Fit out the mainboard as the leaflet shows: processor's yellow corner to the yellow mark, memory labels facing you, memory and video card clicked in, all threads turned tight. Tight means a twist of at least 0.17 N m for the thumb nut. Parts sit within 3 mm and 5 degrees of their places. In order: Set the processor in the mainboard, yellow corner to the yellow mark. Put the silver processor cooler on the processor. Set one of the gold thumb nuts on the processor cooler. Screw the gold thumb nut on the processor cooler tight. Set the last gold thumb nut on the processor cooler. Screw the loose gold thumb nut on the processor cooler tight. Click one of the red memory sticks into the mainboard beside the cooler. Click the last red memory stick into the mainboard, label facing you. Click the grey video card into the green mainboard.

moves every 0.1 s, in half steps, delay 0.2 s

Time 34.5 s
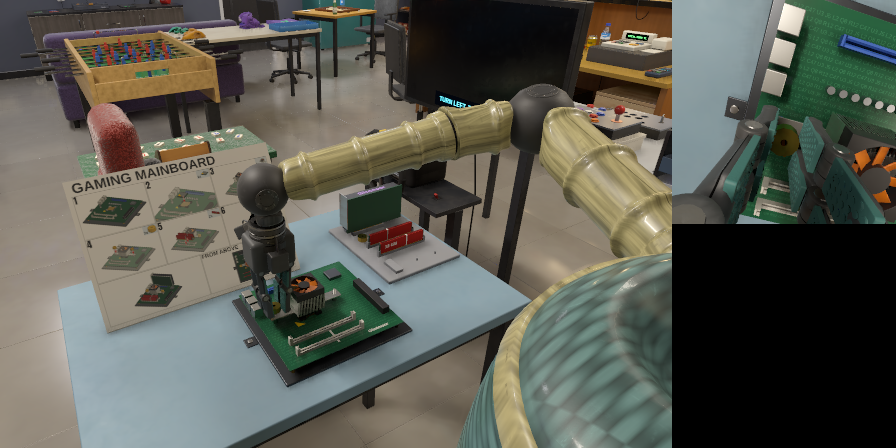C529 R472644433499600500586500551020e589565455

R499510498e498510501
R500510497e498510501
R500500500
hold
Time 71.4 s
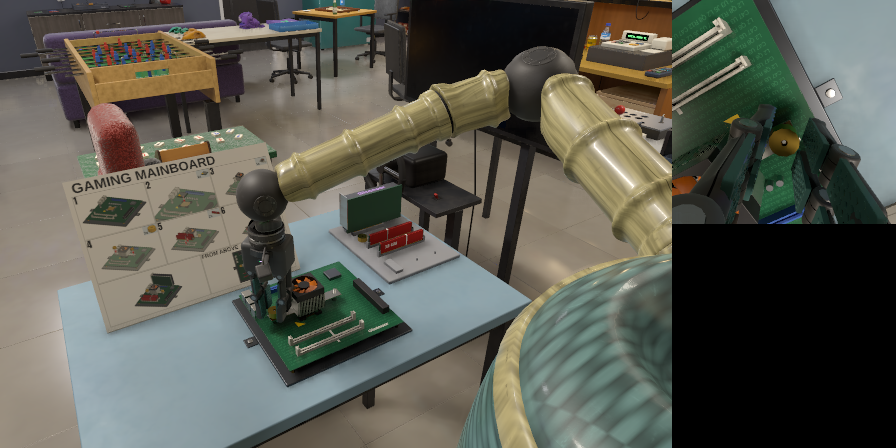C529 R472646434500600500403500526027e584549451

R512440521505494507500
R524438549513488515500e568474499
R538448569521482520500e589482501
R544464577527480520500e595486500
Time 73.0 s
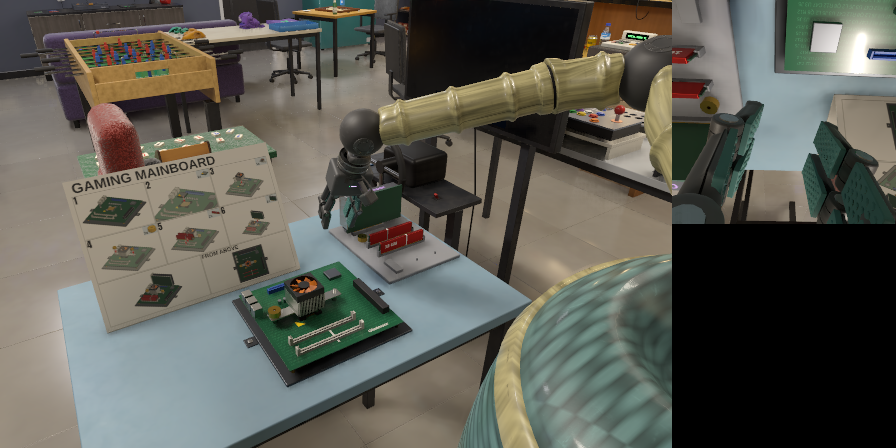C529 R505629492482594528406492466046e628547449

R539532563474482477500e463534516
R538540561472482481500
R530546550478486486500
R520544532487492492500
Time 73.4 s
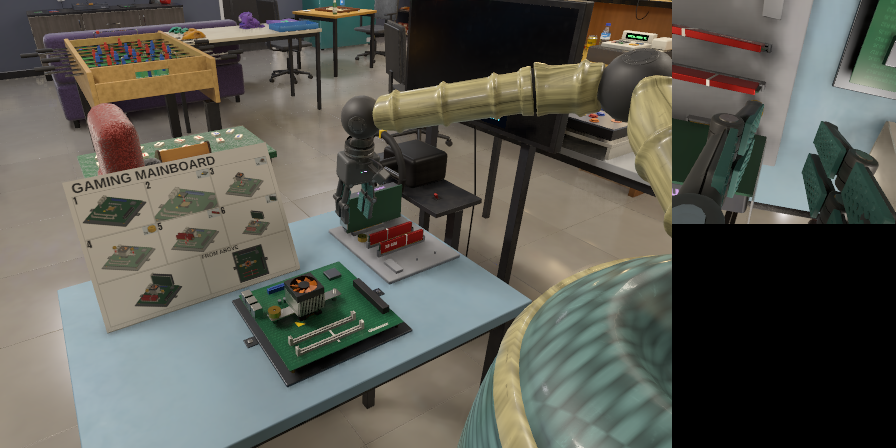C529 R514635506497600507412500453046e621554453

R509530513
hold
R500500500502500499500
hold
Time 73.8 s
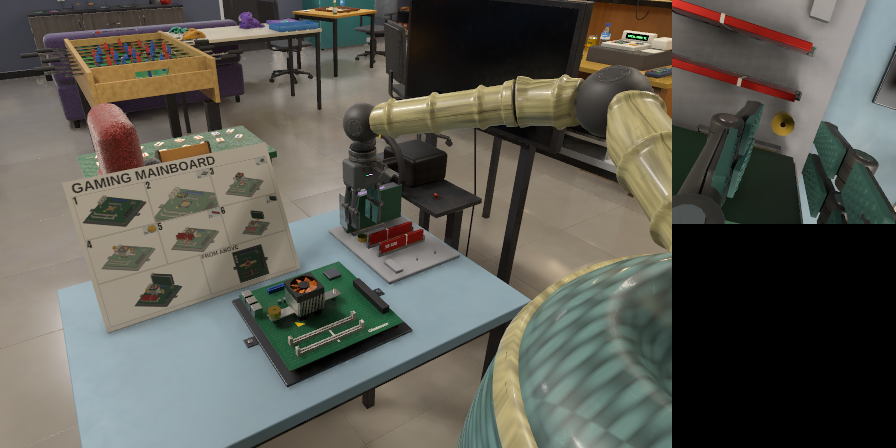C529 R518642512501600498414500449046e618558454

hold
R499514498500500500488
R499528498
R500536500e501524504
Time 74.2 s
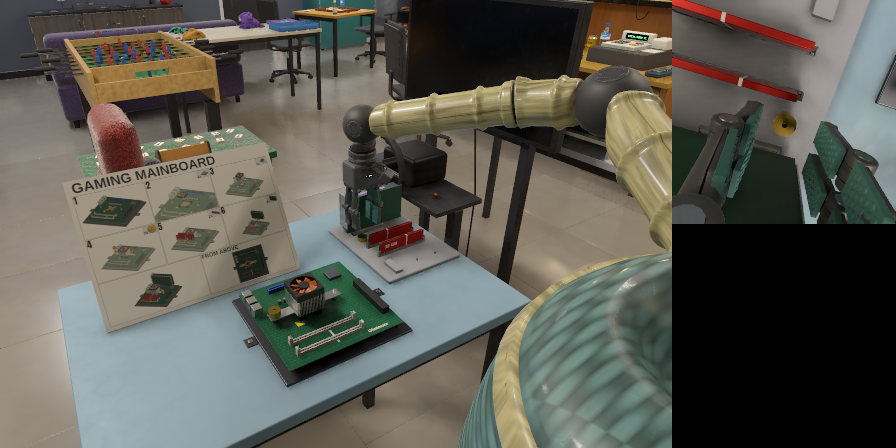C529 R518643513502600498414501449046e617558454

R500534500e501522504
R500530500
R499524498
R499514498
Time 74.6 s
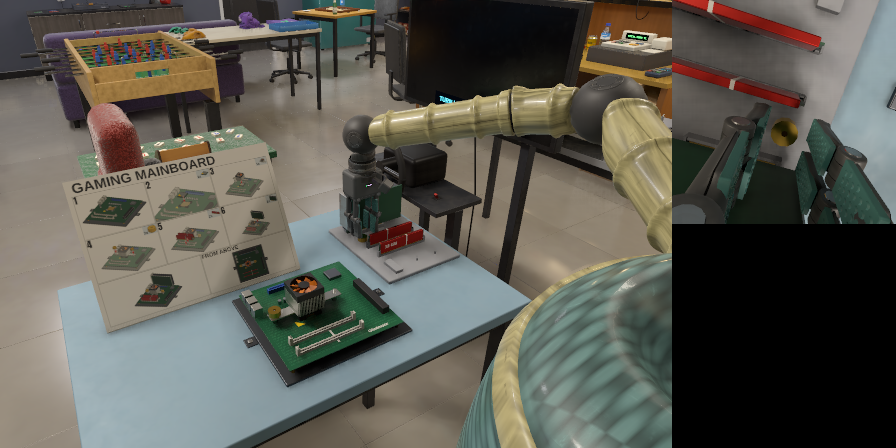C529 R518650513502600498414501449034e616562455

hold
hold
R499500498500500500478
R499500498
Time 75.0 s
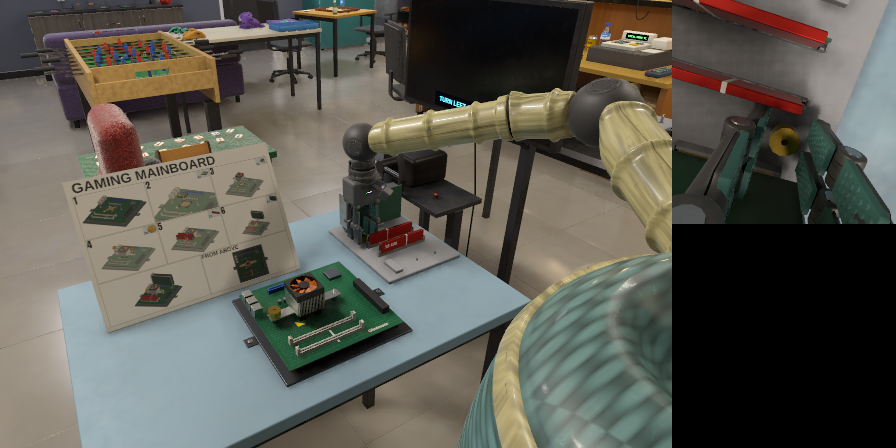C529 R518653513502600498414501449034e616563455

hold
hold
hold
hold
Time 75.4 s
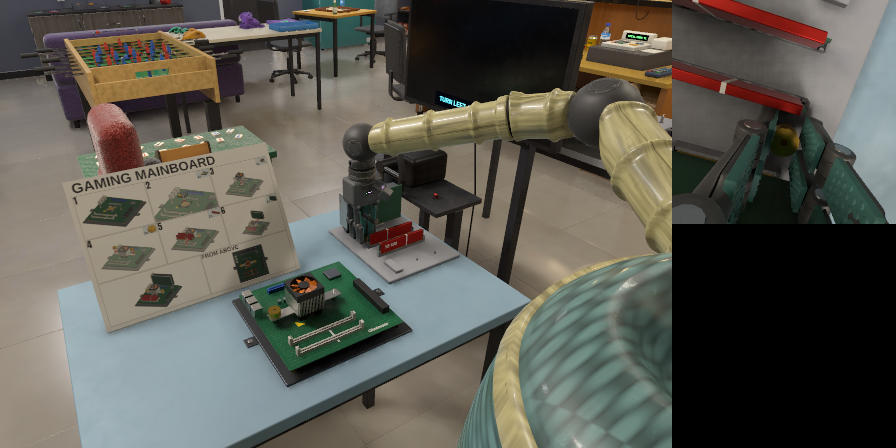C529 R518653513502600498414501449021e616563455

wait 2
R500478500
R499458498
R498442494503496500500e513478494
R495442486507488503500
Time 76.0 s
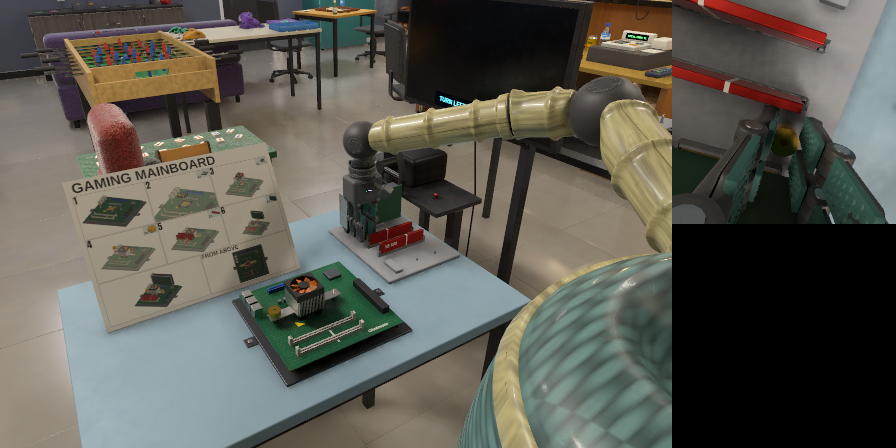C529 R518649513502600498414501449021e617560455

R489450471516470509500
R485460454527454510500
R485472447534446510500e560478485
R482478447536442509500e559488486
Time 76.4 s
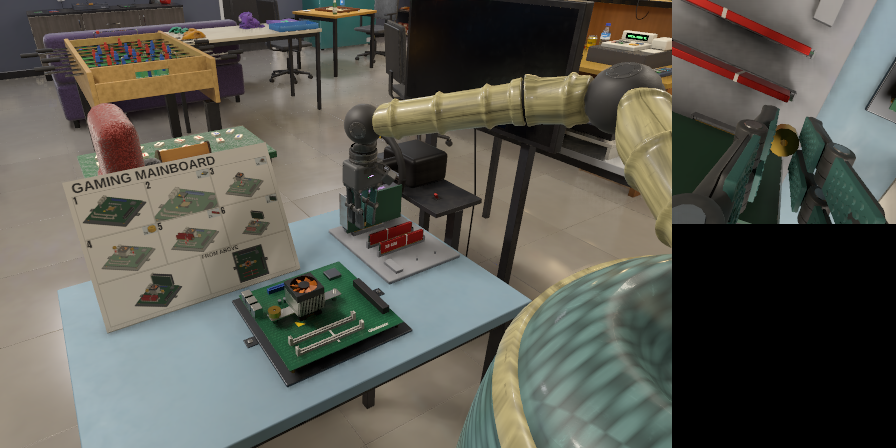C529 R516640508498600507423503436021e621556453

R482486447535440505500e550490487
R483488444537438501500e542488487
R480488441533434494500e529486489
R481492438528432488500e516486491
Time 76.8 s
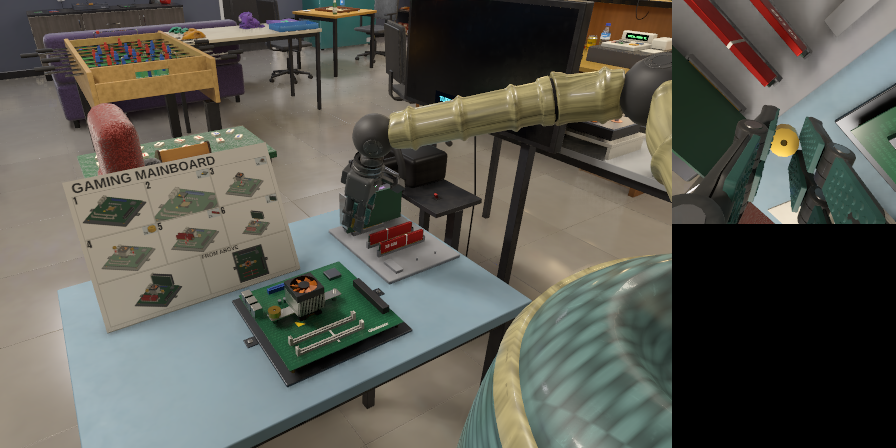C529 R512635495483593532462524411021e635551449

R481494438521430481500e503482493
R483498437516430474500e492480496
R483496437512432472500e482480498
R481498435507432471500e477480499
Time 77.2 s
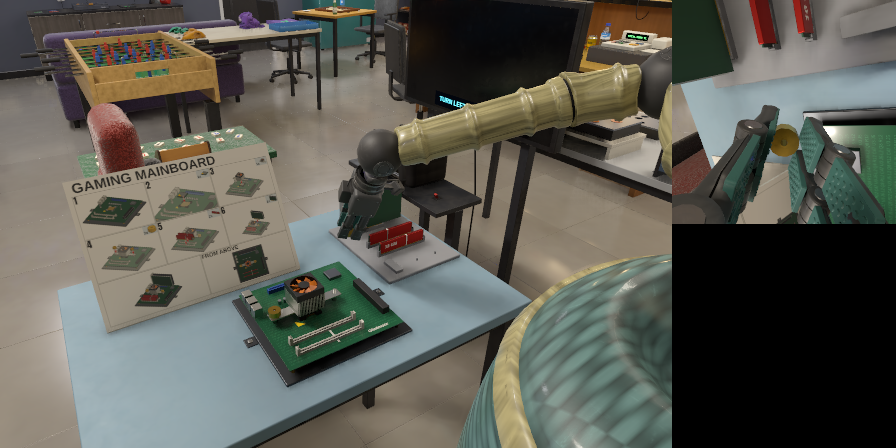C529 R508634482476590537514541410021e636548448

R483502437497432468500e471480501
R484504438489434466500e461484503
R484504438483436465500e453490506
R484506438480438468500e450496508
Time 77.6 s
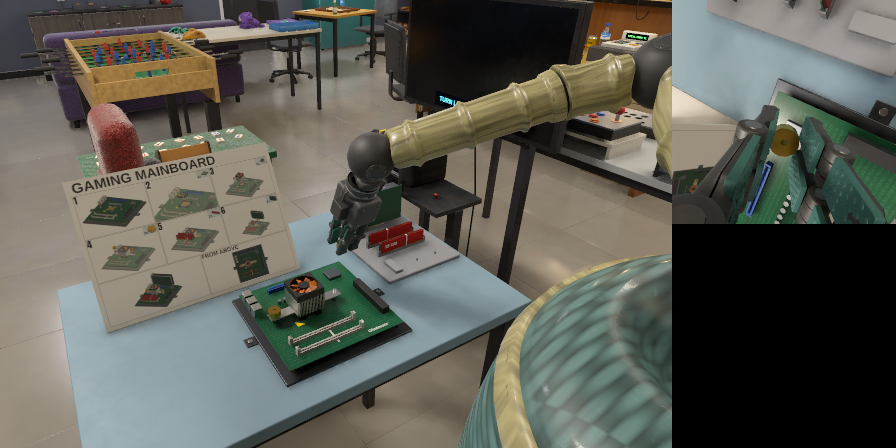C529 R505634470480594529559535427021e632544448

R484510435477438470500e446504511
R484516435474442474500e445512512
R486524449480456482500e455514509
R490528465488474489500e469514507
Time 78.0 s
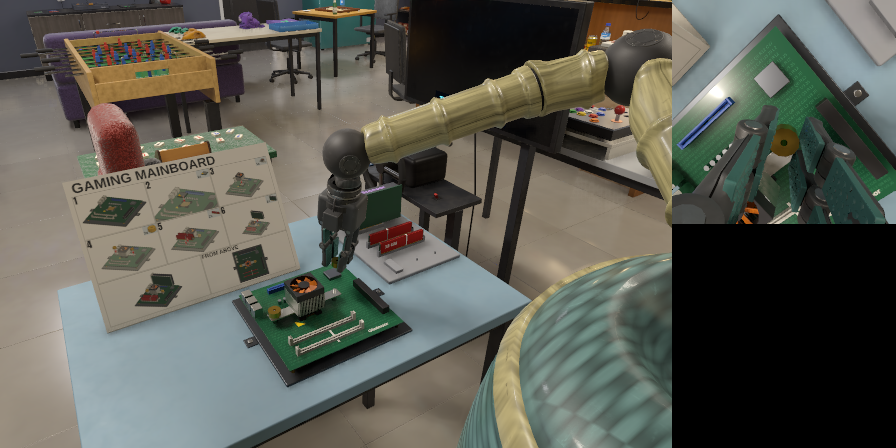C529 R502636457494599508591509459021e622543449

R496522483495488496500e485514506
R498514494e495510503
R500508497500500500500e500506503
R500506500
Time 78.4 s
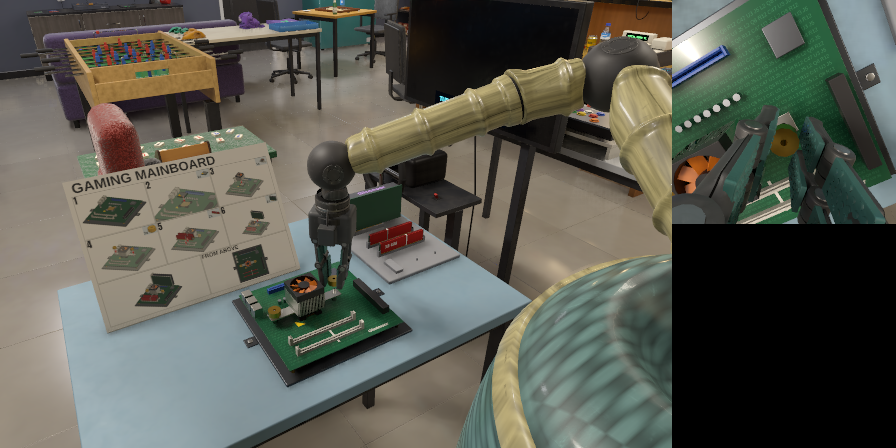C529 R500641450500600500597500476021e615546451

hold
hold
hold
hold
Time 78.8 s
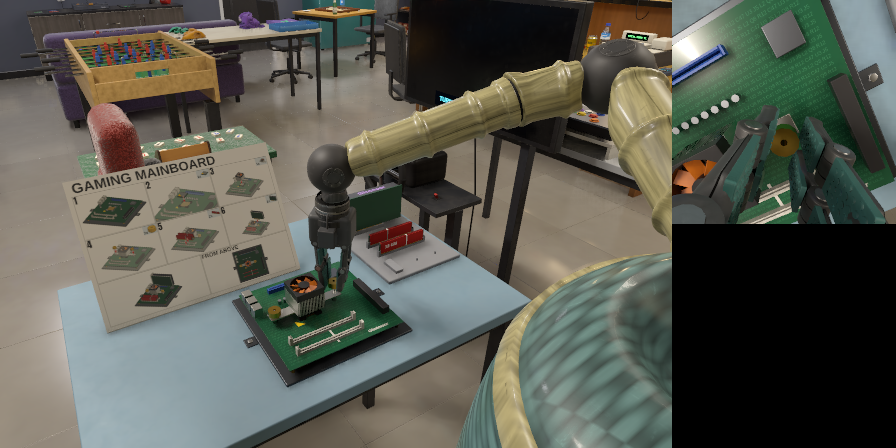C529 R500642450500600500597500476021e614547451

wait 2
R500502497
R500504497
R500506497
R499508498
R499510498
R500512500
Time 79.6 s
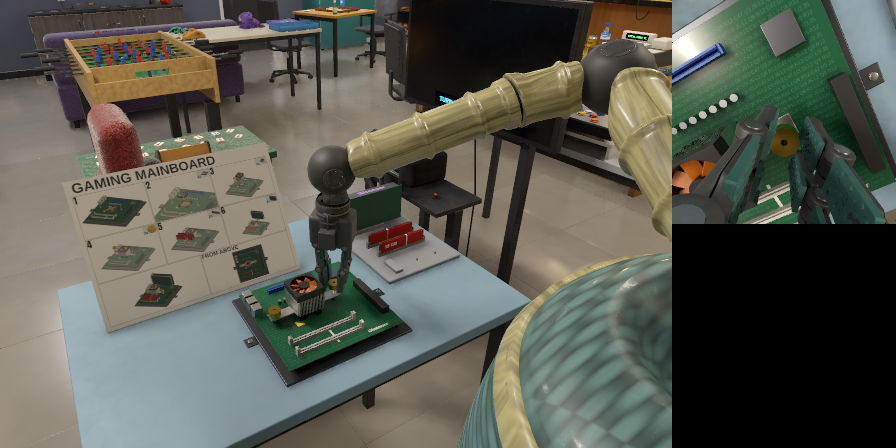C529 R500643450500600500597500476021e614547451

R500500500
hold
hold
hold
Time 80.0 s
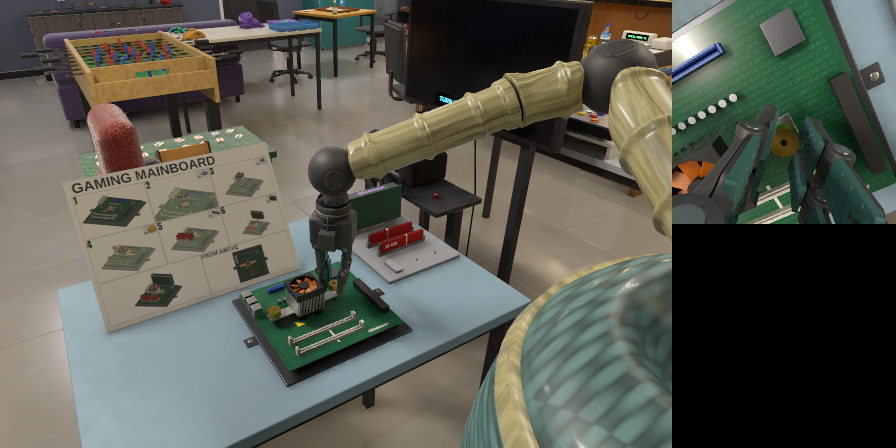C529 R500643450500600500597500476021e614547451

hold
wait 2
R499502498
R499506498501500502500
R499510498
